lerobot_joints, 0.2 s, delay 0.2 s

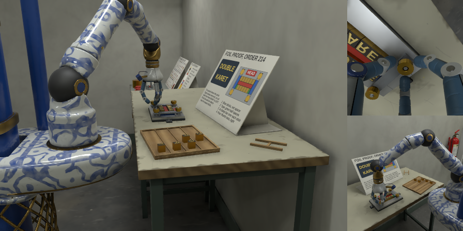R joints -49 39 15 85 -11 58 -39, 336 449 51, 0 -1 -100, -27 96 -1, 32, tips 0 -24 147, 21 12 147, -21 12 147. Torso joints 505. Base. Camera 236 -938 359, 13 96 -26, 99 -14 -2
{"j1.pos": -48.6, "j2.pos": 38.9, "j3.pos": 14.7, "j4.pos": 84.8, "j5.pos": -11.1, "j6.pos": 57.9, "j7.pos": -39.3, "grip.pos": 23, "thumb_x.pos": 0.0, "thumb_y.pos": -24.1, "thumb_z.pos": 146.7, "index_x.pos": 20.8, "index_y.pos": 11.8, "index_z.pos": 146.9, "middle_x.pos": -21.3, "middle_y.pos": 11.8, "middle_z.pos": 146.7, "t1.pos": 505.5, "forward.pos": 0.0, "left.pos": 0.0, "turn_left.pos": 0.0}

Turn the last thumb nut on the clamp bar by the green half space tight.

{"j1.pos": -40.6, "j2.pos": 40.9, "j3.pos": 27.0, "j4.pos": 84.9, "j5.pos": -20.4, "j6.pos": 59.2, "j7.pos": -85.1, "grip.pos": 22, "thumb_x.pos": 0.0, "thumb_y.pos": -24.0, "thumb_z.pos": 146.3, "index_x.pos": 20.7, "index_y.pos": 11.7, "index_z.pos": 146.9, "middle_x.pos": -21.5, "middle_y.pos": 11.7, "middle_z.pos": 146.4, "t1.pos": 505.5, "forward.pos": -0.1, "left.pos": 0.0, "turn_left.pos": 0.0}
